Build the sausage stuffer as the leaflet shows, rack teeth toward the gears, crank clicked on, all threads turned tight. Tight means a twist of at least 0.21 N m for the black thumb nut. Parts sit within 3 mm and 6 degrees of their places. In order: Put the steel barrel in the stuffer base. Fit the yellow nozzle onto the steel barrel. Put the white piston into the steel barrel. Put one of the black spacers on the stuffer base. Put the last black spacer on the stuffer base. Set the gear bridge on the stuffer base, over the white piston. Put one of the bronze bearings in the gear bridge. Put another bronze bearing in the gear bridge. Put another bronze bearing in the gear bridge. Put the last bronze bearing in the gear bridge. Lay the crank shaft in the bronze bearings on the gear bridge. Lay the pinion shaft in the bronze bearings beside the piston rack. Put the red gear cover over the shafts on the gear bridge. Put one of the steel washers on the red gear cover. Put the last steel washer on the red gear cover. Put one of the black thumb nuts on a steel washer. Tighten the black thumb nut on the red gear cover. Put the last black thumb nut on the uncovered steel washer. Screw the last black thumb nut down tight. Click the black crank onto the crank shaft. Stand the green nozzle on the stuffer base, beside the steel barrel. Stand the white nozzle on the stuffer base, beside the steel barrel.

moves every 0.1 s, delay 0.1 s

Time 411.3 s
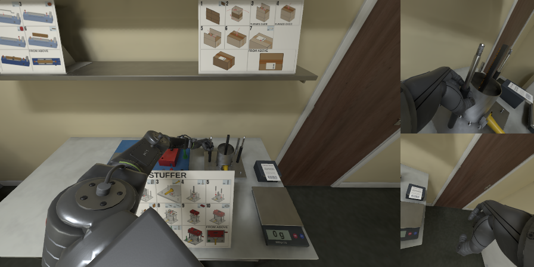C541 R620568270501600500565500576021t514516591i514563591m506537563r492534555l482532550e612537177 L518659396577553464458501409000t518465591i517459592m505461554r492465550l482466546e455591336 E541540

L500501498t498492494m500502504r499500500
L500502498t498491494i501507494r500500501
L501504497
L501504497501499500500
L501505497
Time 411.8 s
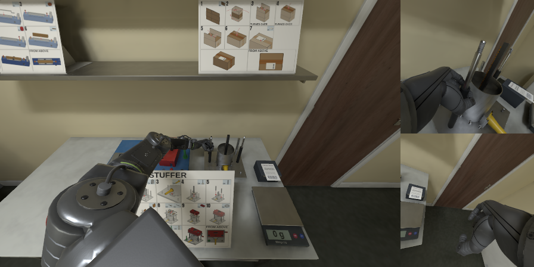C541 R620568270501600500565500576021t514516591i514563591m506537563r492534555l482532550e612537178 L518660397577553465458501409000t518466591i517459592m505461554r491466551l482466546e456592336 E541540

L501505497
L501504497
L501504497
L500498498
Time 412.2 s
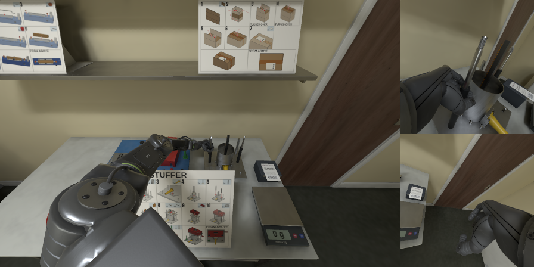C541 R620568271501600500565500576021t514516591i514563591m506537563r492534555l482532550e612537178 L518661397578553466458502409000t518466591i517459592m505462553r491466551l482466546e458594336 E541540

hold
Lt498490493
hold
hold
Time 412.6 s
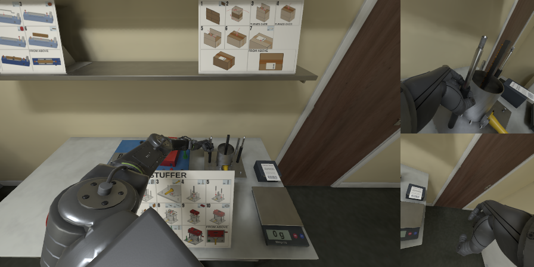C541 R620568271501600499565500576021t514516591i514563591m506537563r492534555l482532550e612537178 L518661397577553465458502409000t518466591i517459592m505462554r491466551l482466546e457594335 E541540

hold
L501498497t498492494
Lt497500497i500498497m500501503r500500501l500500501
Lt496512500i499485500m500502507r500500502
Lt496518500i498479500m500501506l500500501
Lt496517499i498480500m500501506r500500502l500500501
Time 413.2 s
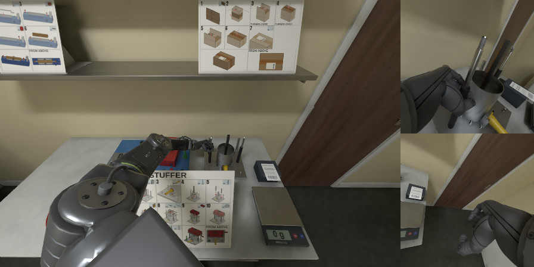C541 R620568270501600499565500576021t514516591i514563591m506537563r492534555l482532550e612537177 L518661396578553466458502409000t517469591i517455591m505462554r491466552l482466547e457593335 E541540

Lt498511500i498490500m500500504r500500502l500500501
Lt499503499i498497500m500500504l500500501
Li499501500m500500505l500500501
Lm500500506r500500501
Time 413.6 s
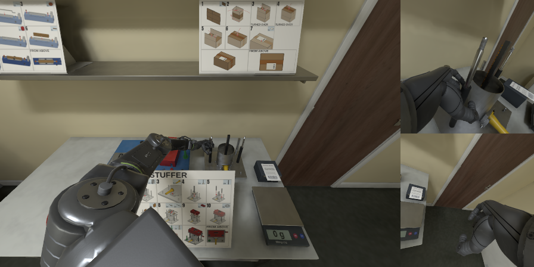C541 R620568271501600500565500576021t514516591i514563591m506537563r492534555l482532550e612537178 L518661397577553466459502409023t513485591i514436591m505463558r491466554l481466548e457593336 E541540

Lm500500506
Lm500500507r500501501l501500501
Lm500499507
Lm500499508
Ll500501501
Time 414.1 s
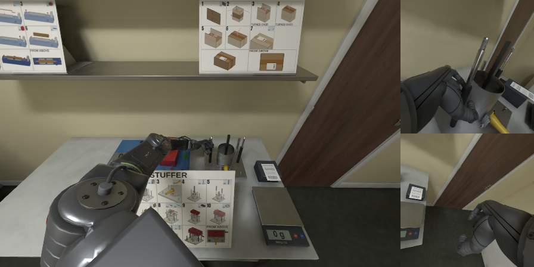C541 R621568271501600499565500576021t514516591i514563591m506537563r492534555l482532550e612537178 L518661397578553466459502409021t513484590i514437591m505464561r491466556l482466549e457593336 E541540

hold
R501500498t500498500i500501500
R495500504500497500500t499493500i499507500 L501495498
R486499512500492500500 L494491501
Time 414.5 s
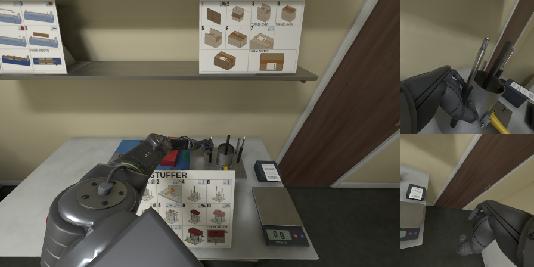C541 R621568271501600499565500576022t513515591i514564591m506537563r492534555l482532550e613537178 L518661397578553466459502409021t513484590i514437591m505464563r491467556l482467550e457593336 E541540

R475499523500487500500 L486484505
R465498532501482501500 L477477509t500502500i500498500m500499501
R458497538501479501500e502485535 L475466510t499507501i499493500m500500497
R454497541500478501500 L478457508m500501496
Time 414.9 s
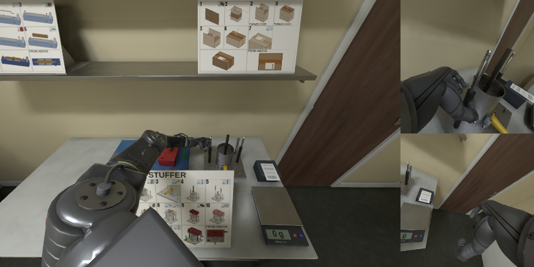C541 R612568279501600499554500584031t513510591i513570591m506537563r492534555l482532550e612534184 L512656399577553466458502409023t513485590i514436591m505463567r491467556l482467550e453590337 E540540

R453497542500478500500 L484448505m500501496
R454498541501478501500 L490444502t500501500
R459499536501480501500 L494447500
R466498530501483501500e496493534 L496454499
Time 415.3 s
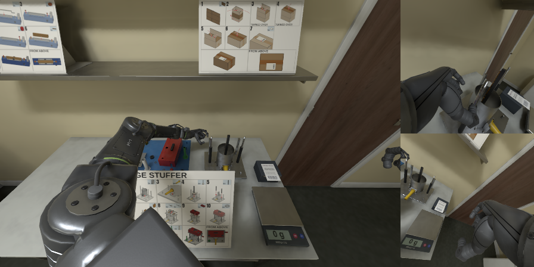C541 R598567292501600499532501595031t513509591i513570591m506537563r492534555l482532550e613530196 L508640401577553466459502409031t512491591i513430591m505464563r491467556l482467550e442578339 E541540

R477499520501488501500 L497468499
hold
R495499503 L500492498
R499499499501499500500
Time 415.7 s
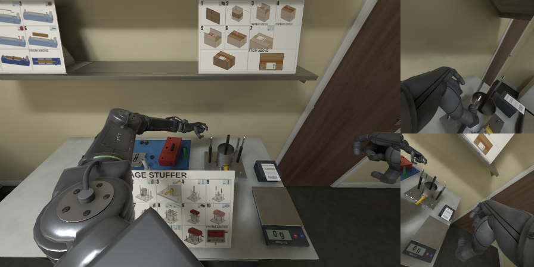C541 R590567299500600499519501598031t513509591i513570591m506537563r492534555l482532550e612528205 L507630401577553466459502409031t513491591i513430591m505464563r492467556l482467550e435570339 E541540

hold
hold
hold
hold
B496504503
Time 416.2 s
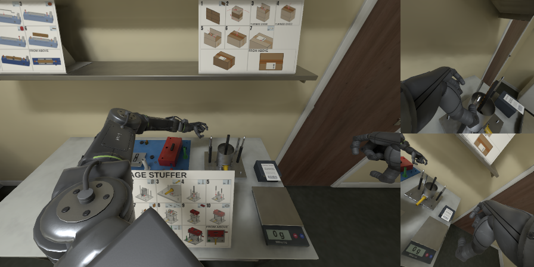C541 R590567299500600500519500598031t513509591i513570591m506537563r492534555l482532550e612528205 L507630401577553465458502409031t513491591i513430591m505464563r492467556l482467550e435569339 E541540

B489513508
B480523514
B472533519
B465540524
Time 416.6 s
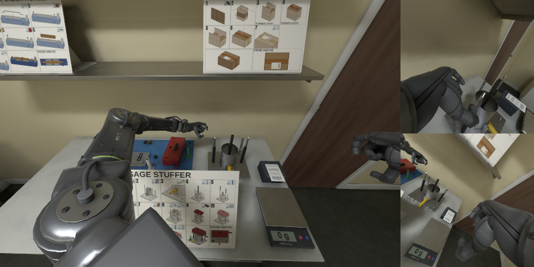C541 R589567299499600500518500598031t513509591i513570591m506537563r492534555l482532550e608527205 L505630401577554466458501409031t513491591i513430591m505464563r491467556l482467550e431569339 E540540

B460545527
B458546528
B459545527
B463542526
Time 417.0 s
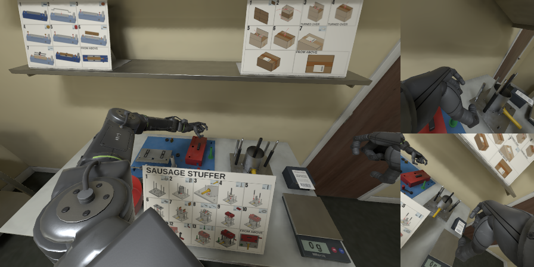C541 R590566299500600500519500598031t513509591i513570591m506537563r492534555l482532550e613528204 L507630401578553465458502409031t513491591i513430591m505464563r491467556l482467550e435569338 E541540

B468536522
B476528517
B484518511
B493508505
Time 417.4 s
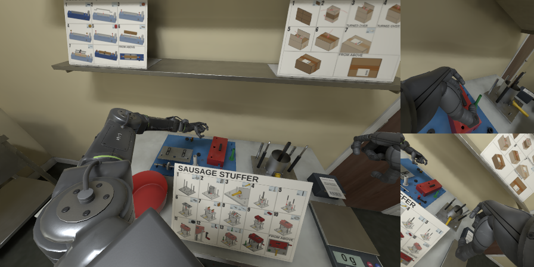C541 R591566299500600500519500598031t513509591i513570591m506537563r492534555l482532550e614528205 L508630401578553465458502409031t513491591i513430591m505464563r491467556l482467550e437570339 E541540

B496508504
L503498498 B493517509
B486529515
B480539520
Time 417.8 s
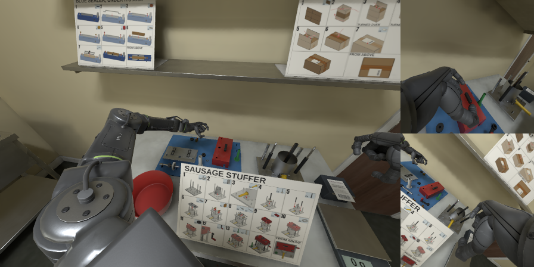C540 R590567300499600500519500598031t513509591i513570591m506537563r492534555l482532550e609528206 L506630402577554465458501409031t513491591i513430591m505464563r491467556l482467550e432570340 E540540

B476548524
B473553527
B472554528
B474552527
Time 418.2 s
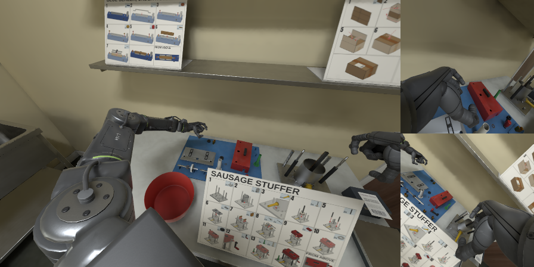C541 R590566299500600500518500598031t513509591i513570591m506537563r492534555l482532550e612527205 L506630401578553466458502409031t513491591i513430591m505464563r491467556l482467550e435569338 E541540

B477547525
B480539521
B484530516
B491519510
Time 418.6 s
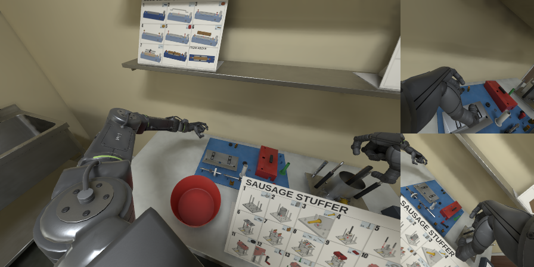C541 R591566299500600500519500598031t513509591i513570591m506537563r492534555l482532550e613528204 L508630401577553465458502409031t513491591i513430591m505464563r491467556l482467550e436569338 E541540

B497509504
B498508504
B497517508
B495529513
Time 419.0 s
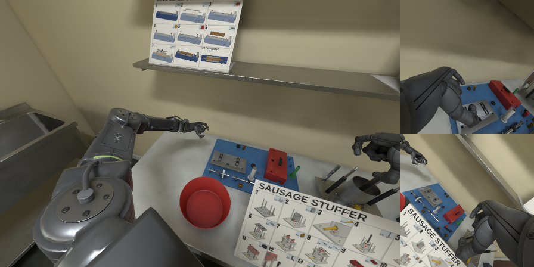C541 R591567299500600500519500598031t513509591i513570591m506537563r492534555l482532550e612528205 L508630401577553465458502409031t513491591i513430591m505464563r491467556l482467550e436569339 E541540

B492540518
B490548522
B489553524
B489555525
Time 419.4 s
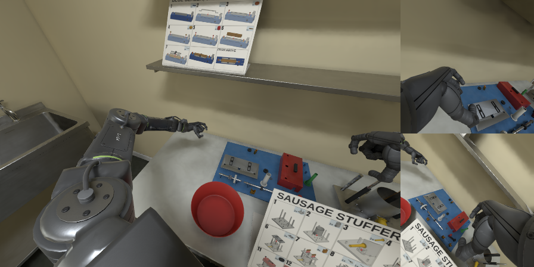C541 R589567300500600500518500598031t513509591i513570591m506537563r492534555l482532550e610527206 L506630402577553466458502409031t513491591i513430591m505464563r491467556l482467550e433570339 E540540

B489555525
B489552523
R502500497 B490547521
B492539518
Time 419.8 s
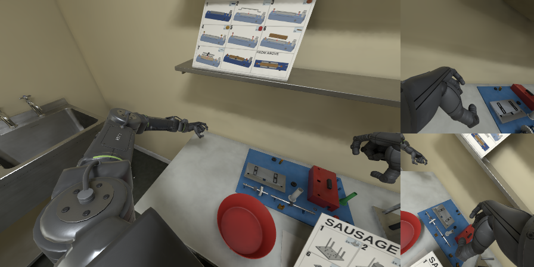C541 R590567299500600500519500598031t513509591i513570591m506537563r492534555l482532550e612528204 L507630401577553465458502409031t513491591i513430591m505464563r491467556l482467550e435569339 E541540

B495529514
B497518508
B499508503
hold
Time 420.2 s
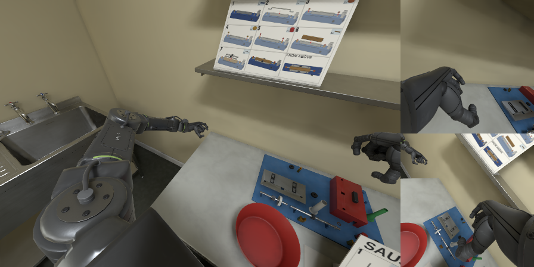C541 R591566299501600500519500598031t513509591i513570591m506537563r492534555l482532550e614528203 L508630401578553465458502409031t513491591i513430591m505464563r491467556l482467550e437569338 E541540

hold
hold
hold
hold
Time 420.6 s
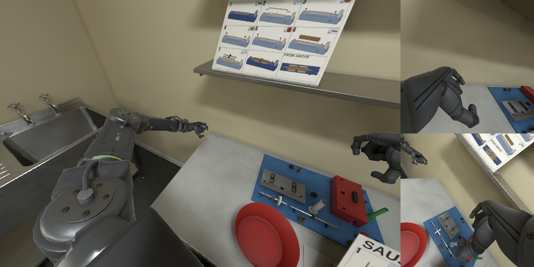C540 R590567299500600500519500598031t513509591i513570591m506537563r492534555l482532550e611528205 L507630402577553465458502409031t513491591i513430591m505464563r492467556l482467550e434569340 E540540

hold
hold
hold
L502498498
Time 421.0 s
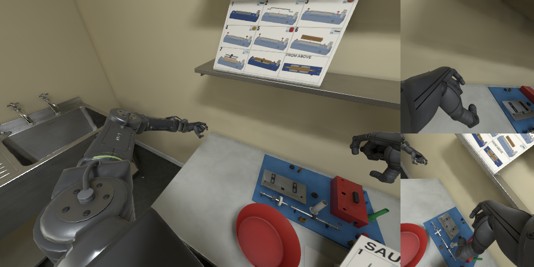C541 R590566299500600500519500598031t513509591i513570591m506537563r492534555l482532550e612528205 L507630401577553465458502409031t513491591i513430591m505464563r491467556l482467550e435569339 E541540

L508497500502500500500
L526493504506499499500
L553486509512499498500
L584478510517498499500e547502512
